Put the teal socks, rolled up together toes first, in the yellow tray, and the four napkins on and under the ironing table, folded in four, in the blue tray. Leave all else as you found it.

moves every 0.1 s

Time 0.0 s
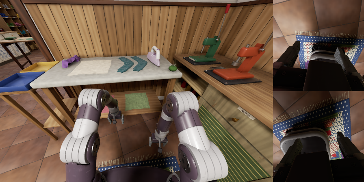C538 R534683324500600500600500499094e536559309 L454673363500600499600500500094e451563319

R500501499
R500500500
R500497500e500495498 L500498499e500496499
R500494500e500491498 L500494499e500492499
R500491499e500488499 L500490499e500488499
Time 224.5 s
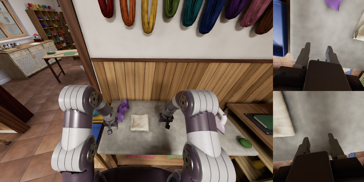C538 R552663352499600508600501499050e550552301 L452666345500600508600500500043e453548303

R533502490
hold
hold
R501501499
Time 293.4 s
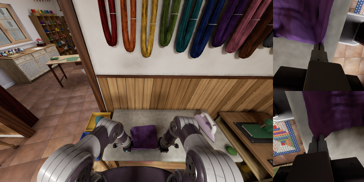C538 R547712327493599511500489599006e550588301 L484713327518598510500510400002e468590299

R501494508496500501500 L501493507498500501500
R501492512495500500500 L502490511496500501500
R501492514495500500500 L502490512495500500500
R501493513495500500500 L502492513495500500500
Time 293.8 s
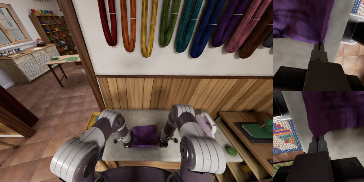C538 R547708333493600503500497600006e551583314 L484709332517598504500504400002e469585307

R501495513495500500500 L501494512495500500500
R501497513495500500500 L502496512495500500500
R500498513495500500500 L502497513495500500500
R500499514496500501500 L503497514495500500500
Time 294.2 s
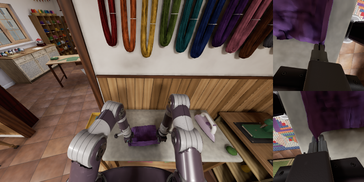C538 R547706339493600495500505600006e551580329 L485707337517598497499497400002e471583318

R501501515496500501500 L503498514496500500500
R502504518497500500500 L502503515496500500500
R502507520497500500500 L502507517496500500500
R501509521496501500500 L502509518496500500500
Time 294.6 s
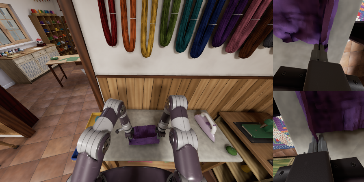C538 R547708348492599488500512599006e551584332 L485709345517598489499489401002e471586325

R501511520496501500500 L502511518497500500500
R501515517497500500500 L502515515497500500500
R501518514498500500500 L502518512498499500500
R501520512499500500500 L502519511499499500500
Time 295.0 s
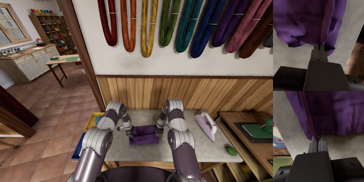C538 R547715355493598483500517599006e550594334 L486716352517597484500484401002e470594329

R501517510499500500500 L502515509499500500500
R501509505 L501508504
hold
hold
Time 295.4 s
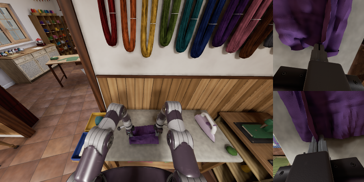C538 R547718358493598482500518598006e550599335 L486719354517597483500483401002e470600331

hold
hold
hold
L502500500
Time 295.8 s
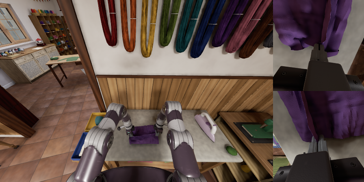C538 R547718358493598482500518598006e550599336 L486719354517597483500483401002e470600331

hold
hold
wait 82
R501502499 L501501499
R501504501 L501504500
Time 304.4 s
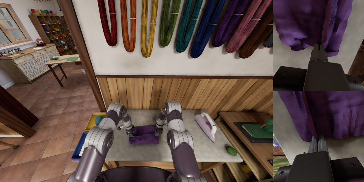C538 R547719358493598482500518598006e550599336 L486719354517597483500483401002e470600331

R500505501 L501505500
R500505501 L501505500
R500505501 L502505499
R501505501 L502506499
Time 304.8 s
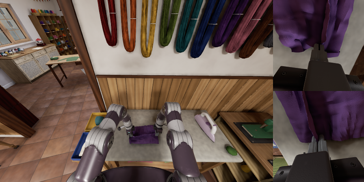C538 R546721359493598482500518598006e550602336 L486721355517597483500483401002e470602331

R501505501 L501506500500500500500
R501505501 L501505500
R500506501 L501505500
R500505501 L502505500500500500500
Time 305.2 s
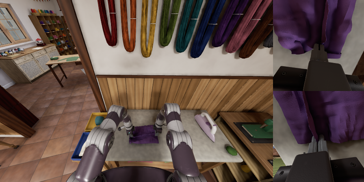C538 R546723360493598482500518598006e550605336 L486723355517597483500483401002e470605332

R500505501 L502505500
R501504502501500500500 L501504501
R501503503 L501502503
R501501503 L500501504
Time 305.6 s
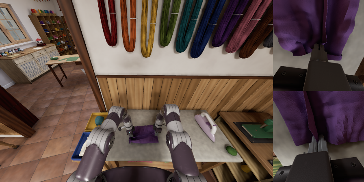C538 R546725362493598483500517598006e550607337 L486725357517597483500483402002e470607332

R500500504 L500501504
R500500504 L500501504
R501501504 L500501504
R501501504 L500501504500500500504
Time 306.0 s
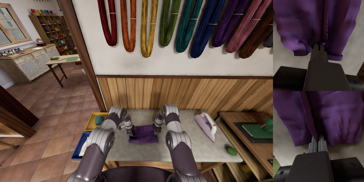C538 R546725364493598483500517598006e549608337 L486725359517597483500483402002e469609333

R501501504 L501501504
R501501504 L501501505
R501501504 L500501504
R500500504 L500501504
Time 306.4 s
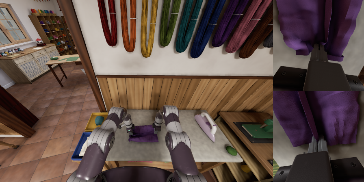C538 R546725367493598483500517598006e549610337 L486726361517597482499482402002e469610333

R500500504 L501500504
R501500504 L501500504501500500500
R501500504 L500500505
R501500503501500501500 L500500505
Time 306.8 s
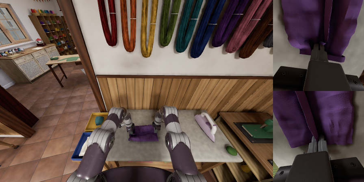C538 R546725369493598483500517598006e549612337 L485726364517597483499483401002e468612333

R500500503 L500500504
R500500503 L500500504501500500500
R501500503 L500500504
R501500504 L501500504
